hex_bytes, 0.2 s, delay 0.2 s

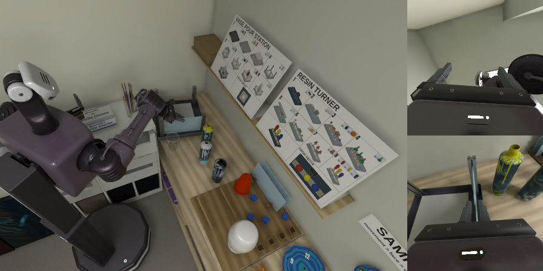R -36 1023 946, 77 62 18, 23 0 -97, 16. L -558 746 742, 0 -100 0, -72 0 -70, 110. Base. Camera 1174, 7 78 63, 100 -9 0

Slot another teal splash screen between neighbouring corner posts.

86D7FB7A5800800800DBE800800800800800800000800800800
